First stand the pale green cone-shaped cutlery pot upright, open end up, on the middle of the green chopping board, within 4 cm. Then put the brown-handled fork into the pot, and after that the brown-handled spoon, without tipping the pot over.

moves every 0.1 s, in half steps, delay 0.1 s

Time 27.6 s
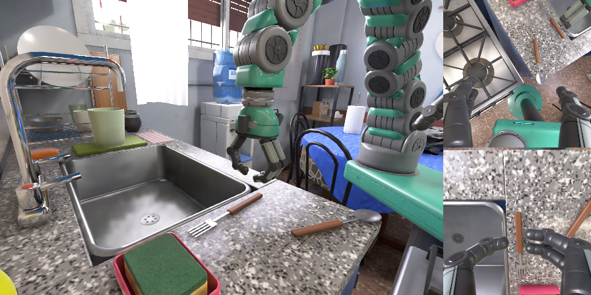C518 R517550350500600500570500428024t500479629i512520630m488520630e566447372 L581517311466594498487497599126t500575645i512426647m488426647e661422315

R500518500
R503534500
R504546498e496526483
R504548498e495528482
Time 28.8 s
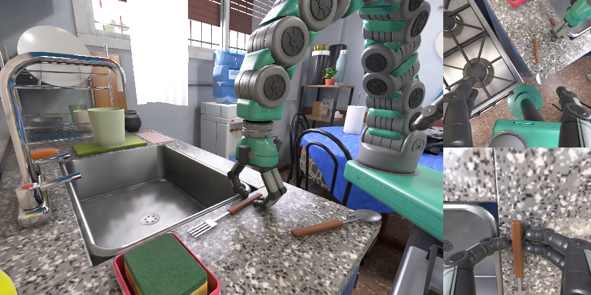C518 R518565349500600500570500429023t500480629i512520630m488520630e563455368 L581517311466594498487497599126t500575645i512426647m488426647e661422315

Ri500500501m500500501
Rt500502501i500498501m500498501
Rt500504501i500496501m500496501
Ri500495500m500495500
Rt500504500i500495500m500495500
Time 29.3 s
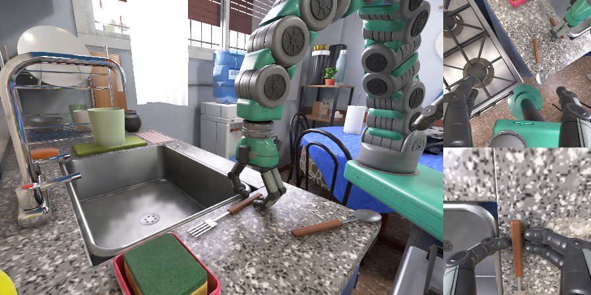C518 R518565349500600500570500429019t500482629i512518631m488518631e563454368 L581517311466594498487497599126t500575645i512426647m488426647e661422315

Rt500503500i500495500m500495500
Ri500495500m500495500
Rt500498500i500498500m500498500
Rt500500499i500500499
Rt500502498i500499499m500499499
Rt500505498i500498499m500498499
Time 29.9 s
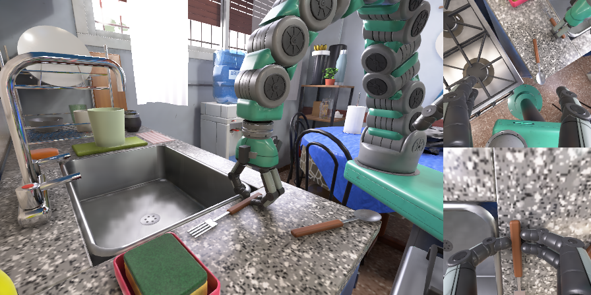C518 R518565349500600500570500429013t500483629i512513630m488513630e563454368 L581517311466594498487497599126t500575645i512426647m488426647e661422315

Rt500504498
Rt500504499i500496499m500496499
hold
Rt500504499
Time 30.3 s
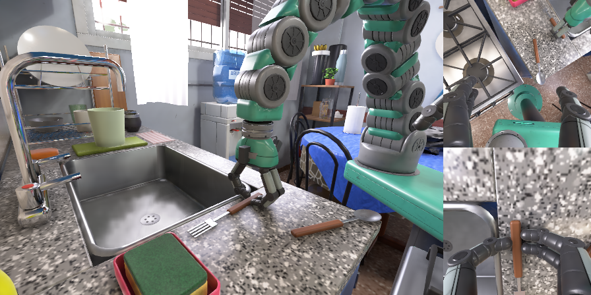C518 R518565349500600499570500429011t500485628i512513630m488513630e563455369 L581517311466594498487497599126t500575645i512426647m488426647e661422315

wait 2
R500500503
R500496503
R501484501
R499472501501502501500
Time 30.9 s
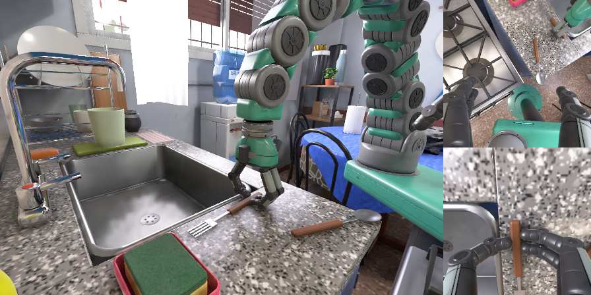C518 R518564349500600500570500429011t500485629i512513630m488513630e563454369 L581517311466594498487497599126t500575645i512426647m488426647e661422315

R492458506500508503500
R485446514497518503500
R473438524496530504500
R462434536495544506500
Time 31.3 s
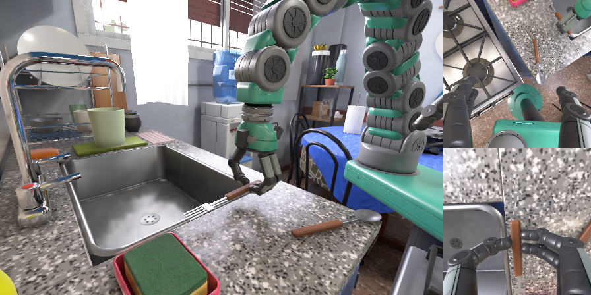C518 R517556351498600499565500424011t500485629i512513630m488513631e566449371 L580517311466594498487497599126t500575645i512426647m488426647e661422315

R453436549493556507500
R444440557491566510500
R439444558489572512500
R437442561488572511500t500505498i500496499m500495498
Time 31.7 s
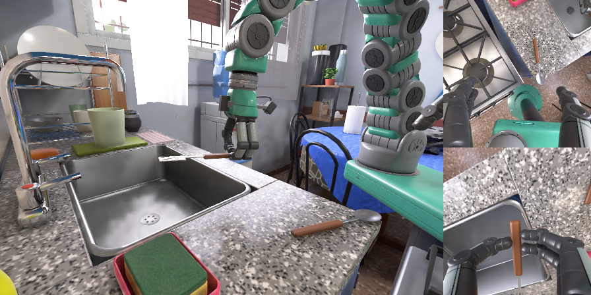C518 R507542361491600496530499405011t500485629i512513630m488513631e566442381 L581517311466594498487497599126t500575645i512426647m488426647e661422315

R437442561485572511500
R437442561484574512500
R438442560484572512500
R438442560482572511500
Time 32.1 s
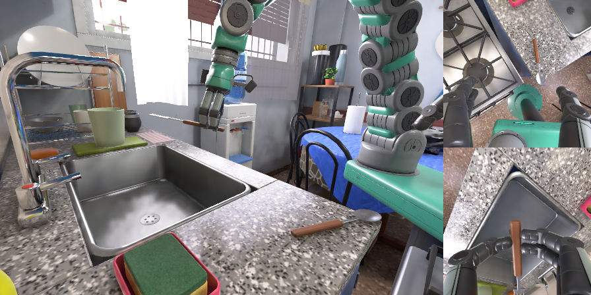C518 R493529375480598493475488404010t500485629i512513631m488512631e565438391 L581517311466594498487497599126t500575645i512426647m488426647e661422315

R437442561482572511500
R437444561479570511500
R438446560477570514500
R435446557475568515500
